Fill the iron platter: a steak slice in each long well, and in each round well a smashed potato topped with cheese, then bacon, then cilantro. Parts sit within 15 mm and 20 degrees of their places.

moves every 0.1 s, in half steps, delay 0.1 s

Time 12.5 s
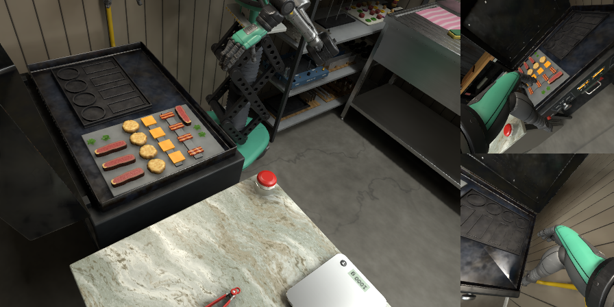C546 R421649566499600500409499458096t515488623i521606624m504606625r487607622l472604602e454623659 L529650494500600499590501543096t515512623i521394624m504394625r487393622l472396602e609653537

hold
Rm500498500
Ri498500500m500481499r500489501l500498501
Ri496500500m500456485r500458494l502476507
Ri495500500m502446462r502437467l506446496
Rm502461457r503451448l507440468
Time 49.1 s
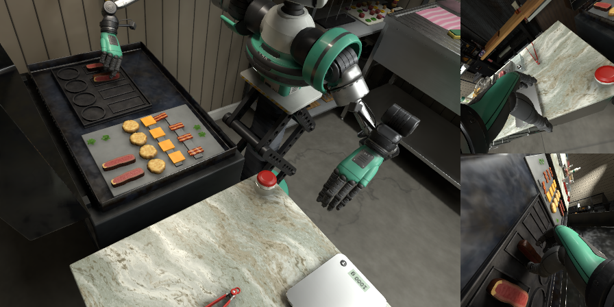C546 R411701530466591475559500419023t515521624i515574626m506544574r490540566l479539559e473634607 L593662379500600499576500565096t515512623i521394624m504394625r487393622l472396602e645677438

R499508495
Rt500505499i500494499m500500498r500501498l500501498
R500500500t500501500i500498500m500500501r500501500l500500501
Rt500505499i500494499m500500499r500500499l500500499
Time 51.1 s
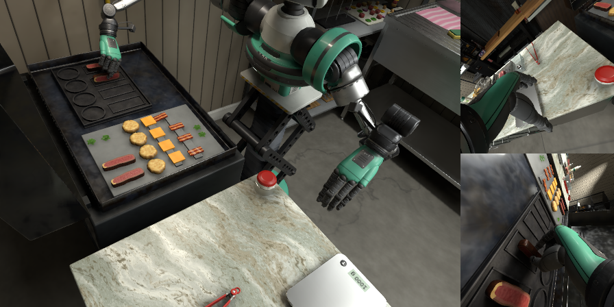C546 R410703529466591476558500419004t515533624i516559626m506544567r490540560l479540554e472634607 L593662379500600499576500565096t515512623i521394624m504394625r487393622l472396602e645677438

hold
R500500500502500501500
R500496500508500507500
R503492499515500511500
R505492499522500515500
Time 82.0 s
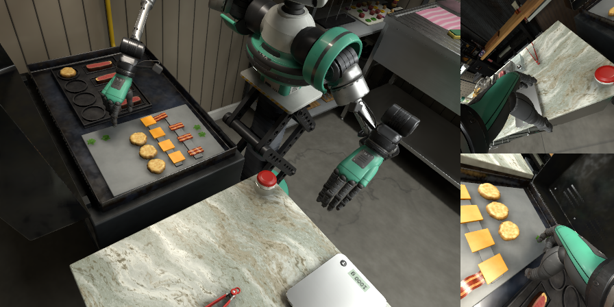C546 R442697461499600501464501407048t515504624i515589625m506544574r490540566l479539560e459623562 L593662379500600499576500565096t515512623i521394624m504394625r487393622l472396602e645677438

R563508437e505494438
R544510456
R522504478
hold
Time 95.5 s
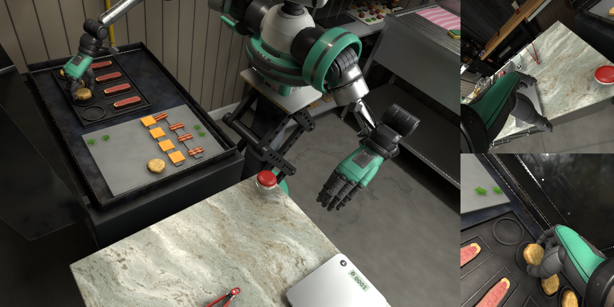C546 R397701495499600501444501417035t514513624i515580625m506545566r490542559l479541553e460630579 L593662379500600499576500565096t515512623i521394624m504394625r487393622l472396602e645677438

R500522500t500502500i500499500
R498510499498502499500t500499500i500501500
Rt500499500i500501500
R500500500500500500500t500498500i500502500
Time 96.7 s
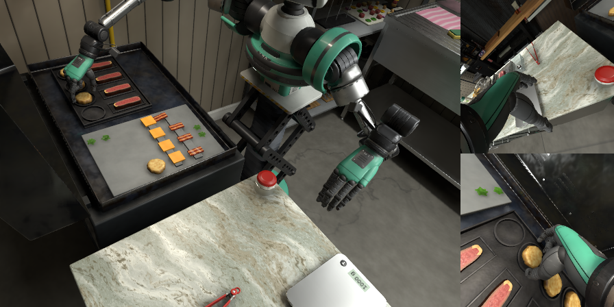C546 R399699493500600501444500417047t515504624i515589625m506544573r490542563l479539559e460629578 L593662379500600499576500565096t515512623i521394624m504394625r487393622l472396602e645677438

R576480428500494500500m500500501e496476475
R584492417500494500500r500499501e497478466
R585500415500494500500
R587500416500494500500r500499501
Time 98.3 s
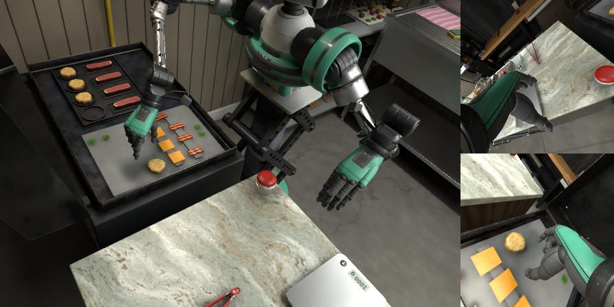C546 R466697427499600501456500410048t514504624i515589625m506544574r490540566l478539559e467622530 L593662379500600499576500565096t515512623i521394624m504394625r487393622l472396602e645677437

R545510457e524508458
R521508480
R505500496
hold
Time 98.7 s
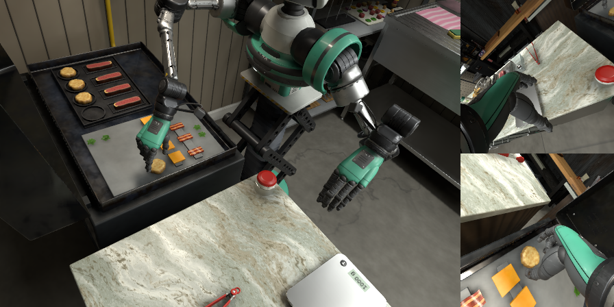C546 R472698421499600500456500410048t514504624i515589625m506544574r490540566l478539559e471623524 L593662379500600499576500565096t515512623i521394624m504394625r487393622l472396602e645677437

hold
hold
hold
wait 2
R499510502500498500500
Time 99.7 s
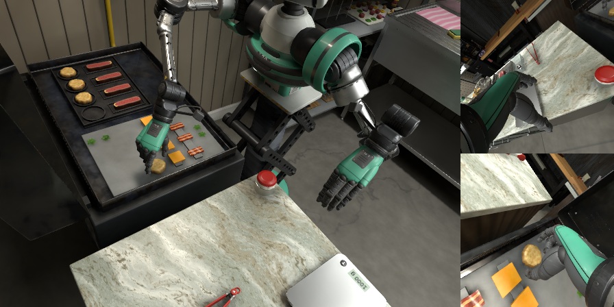C546 R472702422499600500457500410047t515504624i515589625m506544574r490540566l478539559e471626523 L593662379500600499576500565096t515512623i521394624m504394625r487393622l472396602e645677438

R500512500i500495500
Rt500505500i500495500
R500500500t500504500i500495500
Rt500504500i500495500
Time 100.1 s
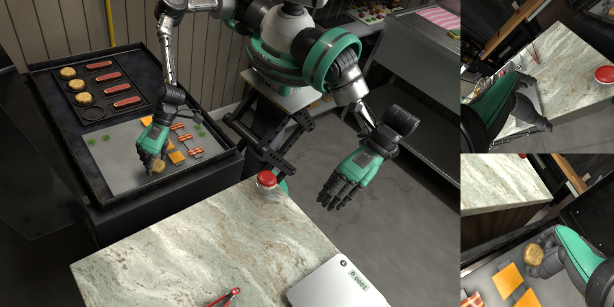C546 R472704422499600500457500410037t515511624i515582625m506544574r490540566l478539559e471627523 L593662379500600499576500565096t515512623i521394624m504394625r487393622l472396602e645677438

Rt500504500i500495500
Rt501502500i501497500
Rt501505500i501495500m500500497r500500498l501500498
Rr500500497
R498488503t500506500i500494500m500500497r500500497l501500497
R493466508m500500497r500500497
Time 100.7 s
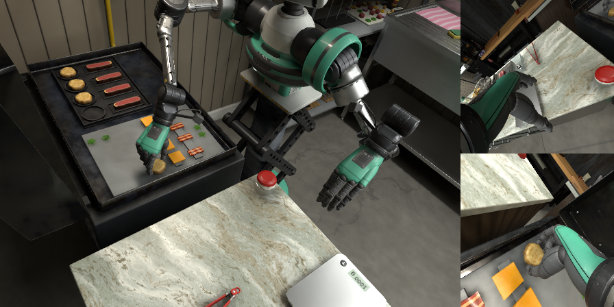C546 R472704422499600500457500410035t515512624i515580626m506544572r490540563l479539557e471626523 L593662379500600499576500565096t515512623i521394624m504394625r487393622l472396602e645677438

R475454523500502500500i500494499m500500497r500500497l500500498e487472527
R449460545500504500500m500500497l500501498e477472549
R427476564500506500500e470480565
R419490573500506500500t500507500m500500498r500501499l500501499e469488574
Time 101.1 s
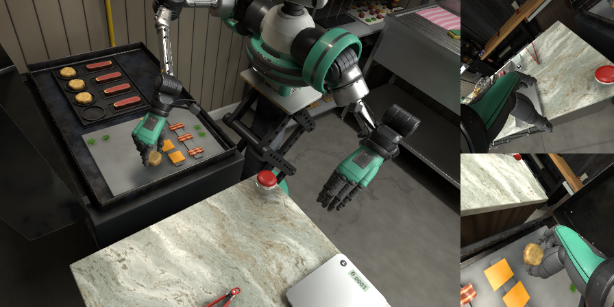C546 R465696428499600500455500411035t515512625i515579625m506544568r490540560l479540554e466621532 L593662379500600500576500565096t515512623i521394624m504394625r487393622l472396602e645677437

R418498575500506500500e473494572
R416498574500506500500
R418500575501506498500
R418498575501506498500
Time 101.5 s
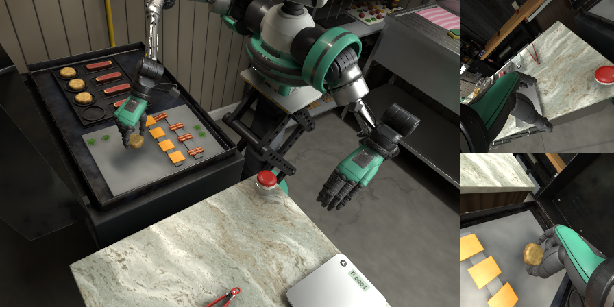C546 R448696443499600500452499412035t515512625i515580625m506544566r490541560l478541554e461621547 L593662379500600500576500565096t515512623i521394624m504394625r487393622l472396602e645677438

R419500573500506500500e488502565
R417500572502508501500e493498556
R417498572502508501500e494506554
R416498574500506500500e496508555
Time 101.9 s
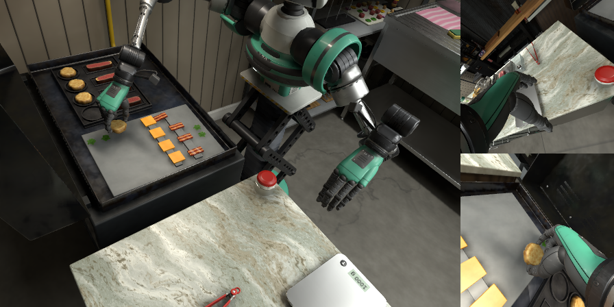C546 R432696457499600500447500415035t515512625i515580625m506544566r490541560l478541554e459622559 L593662379500600500576500565096t515512623i521394624m504394625r487393622l472396602e645677437

R418502575500506500500
R416500574500506500500
R429510563
R446524550
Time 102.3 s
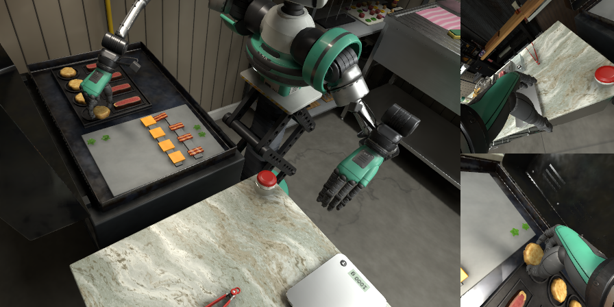C546 R415696472500600500444500417035t515512625i515580625m506544566r490541560l478541554e459625569 L593662379500600499576500565096t515512623i521394624m504394625r487393622l472396602e645677437

R468526528
R486516513502502501500
hold
hold
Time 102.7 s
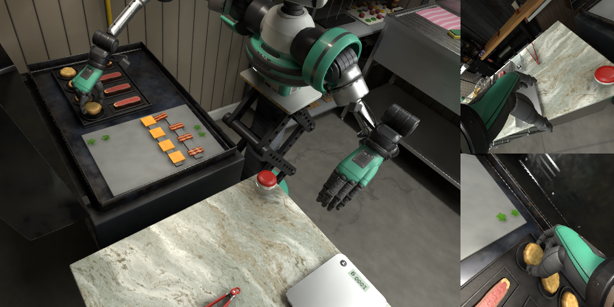C546 R410700478500600501444501417035t515512625i515580625m506544566r490541560l478541554e459627570 L593662379500600499576500565096t515512623i521394624m504394625r487393622l472396602e645677438

hold
hold
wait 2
R500512500
R500522500t500505499i500496500e500502493
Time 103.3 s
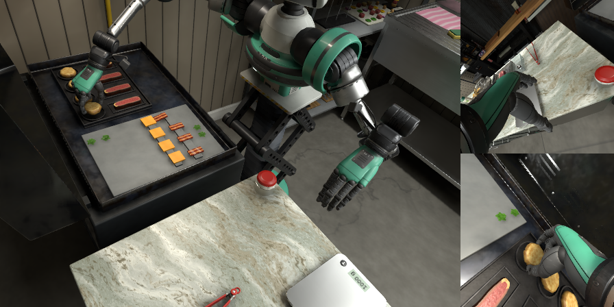C546 R410700477499600501443501418035t515512625i515580625m506544566r490541560l478541554e459627570 L593662379500600499576500565096t515512623i521394624m504394625r487393622l472396602e645677437

R500522500t500502500i500499500
R498508499t500499500i500501500
Rt500498500i500501500
Rt500498500i500502500
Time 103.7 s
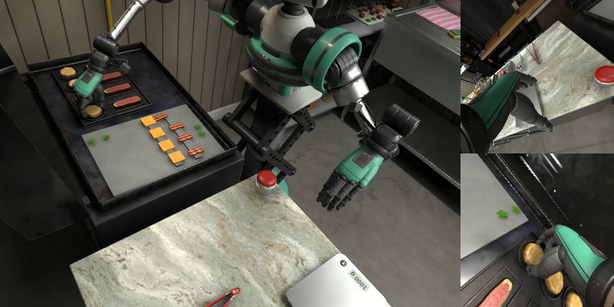C546 R410704477499600501443501418036t515511625i515581625m506544566r490541560l478541554e459628568 L593662379500600499576500565096t515512623i521394624m504394625r487393622l472396602e645677438

Rt500497500i500503500
Rt500495500i500507500m500500504r500500502l500500502
R500500500m500500506r500498503
Rm500500506r500498503
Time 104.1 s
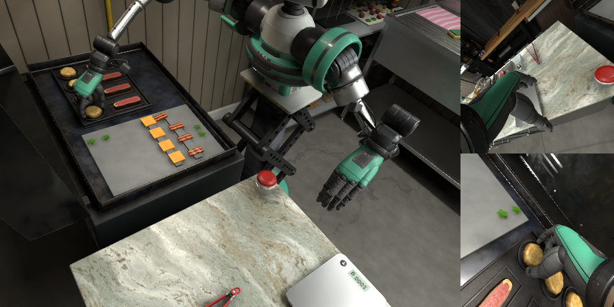C546 R410704477499600501443501418044t514507625i515587625m506543570r490540561l478541555e459628568 L593662379500600499576500565096t515512623i521394624m504394625r487393622l472396602e645677438

R503492499r500499503l500500502
R508472498500502500500m500500502
R525458493497506501500t500503500i500495500r500501503l501498503
R556462483500512500500
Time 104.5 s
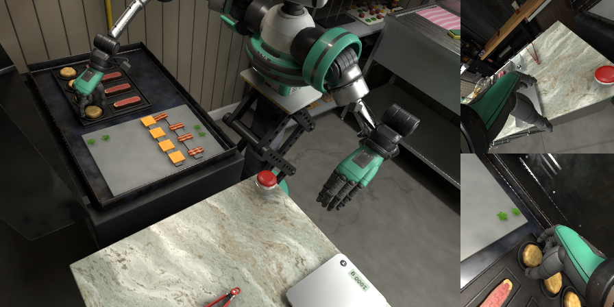C546 R411699477499600501442500419044t514506625i515587625m506543574r490540565l478540558e459626570 L593662379500600499576500565096t515512623i521394624m504394625r487393622l472396602e645677438

R584476474500516500500t500503500i500495500
R598488469500520500500t500503500l500500501e500474491
R602496466500520500500e502478480
R604500467501520498500t500499500e501482470
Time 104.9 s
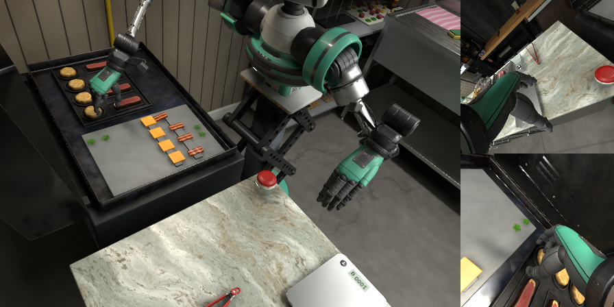C546 R429696471499600500432499426038t514510625i515582625m506543574r490540566l479539560e459621569 L593662379500600499576500565096t515512623i521394624m504394625r487393622l472396602e645677438

R601500468501520498500t501503500i501495500m500500499r500500499l500500499
R601500468498522499500t500499500i500499500m500500501r499500500l501500500
R601500468498522499500t500501500i500499500m500500501r499500500
R603502469501520498500t500501500i500502500r500500501e505492434
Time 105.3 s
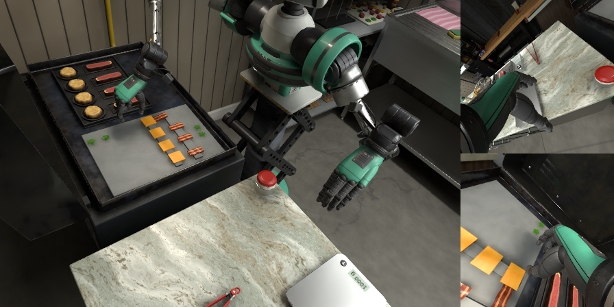C546 R450696465499600499422499437037t515510625i515580625m506543574r490540566l479539559e460620561 L593662379500600499576500565096t515512623i521394624m504394625r487393622l472396602e645677438

R596502469501516498500r501500500e508490433
R579508474500510500500
R556510483
R527506493
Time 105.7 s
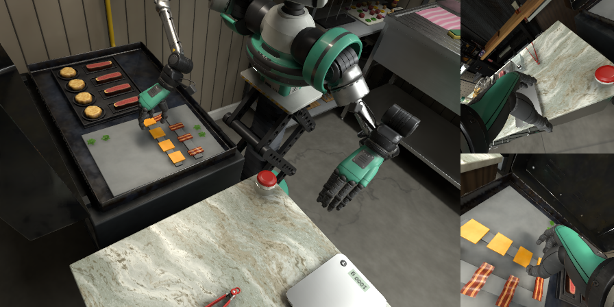C546 R466697459499600500418499443036t515511625i515581625m506543575r490540566l479539560e461619550 L593662379500600500576500565096t515512623i521394624m504394625r487393622l472396602e645677438

hold
hold
hold
hold
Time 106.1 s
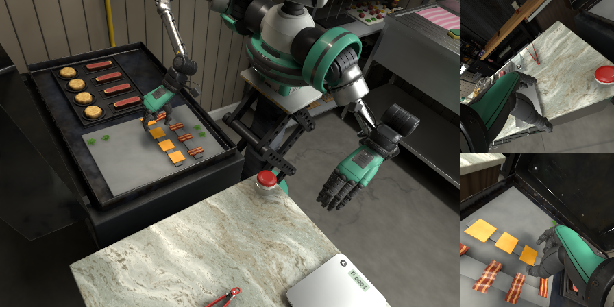C546 R467698459499600500418499443036t515511625i515581625m506543575r491540566l479539560e461619549 L593662379500600499576500565096t515512623i521394624m504394625r487393622l472396602e645677438

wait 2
R501510498
R499522497
R499530497501500498500
R499526497t500502500i500497500
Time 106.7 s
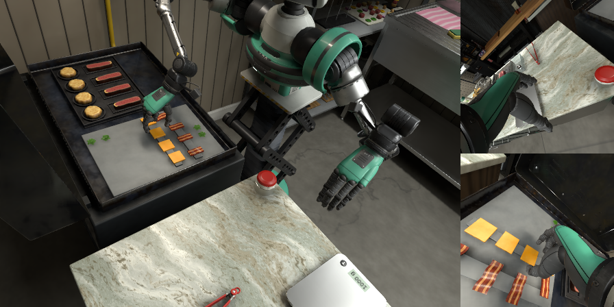C546 R467700459499600500418499443036t515511625i515581625m506543575r491540566l479539560e461621548 L593662379500600499576500565096t515512623i521394624m504394625r487393622l472396602e645677438

R501518498t500504500i500495500
R500510500t500504500i500495500
Rt500504500i500495500
Rt500504500i500495500
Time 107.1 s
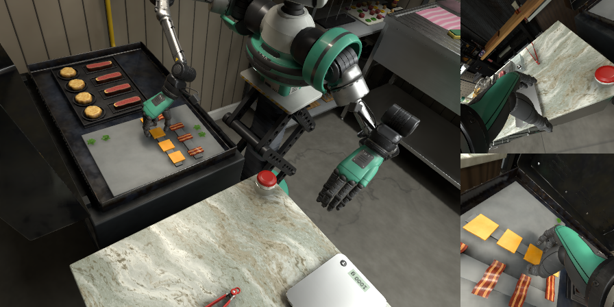C546 R467704458500600500418500443030t515515625i515576625m506543575r491540566l479539560e461623547 L593662379500600499576500565096t515512623i521394624m504394625r487393622l472396602e645677438

Rt500504500i500495500
Rt500504500i500495500
Rt500501500i500499500
Rt500504499i500496499m500500498r500500498l500500499
Rm500500497r500500497l500500498
R498486503t500505499i500495499m500500497l500500497
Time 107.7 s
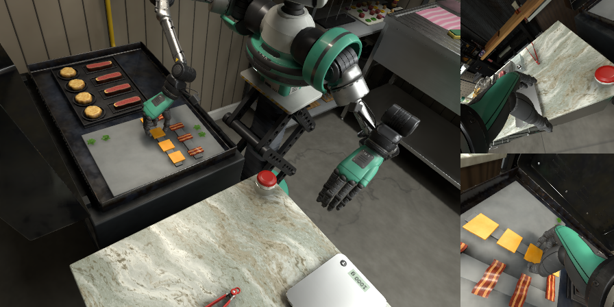C546 R467704458500600500418500443025t515518625i515572625m506543573r491540565l479539559e461623547 L593662379500600499576500565096t515512623i521394624m504394625r487393622l472396602e645677438

R492460507m500500497r500500497e501474514
R471448523m500500497l500501498
R439456546r499501498
R415476564
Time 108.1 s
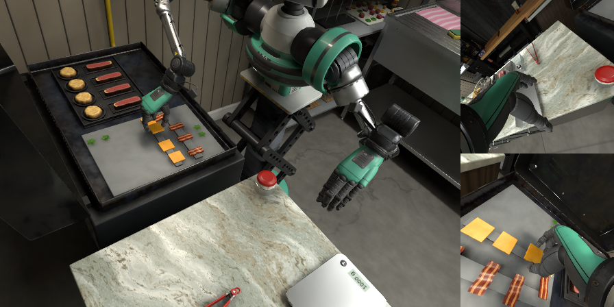C546 R463697461499600500418500443024t515518624i515572625m506544569r491540562l479540556e460618555 L593662379500600500576500565096t515512623i521394624m504394625r487393622l472396602e645677438

R403490573e497504595
R402498575e502504589
R403500573e506508582
R402498571e509510577
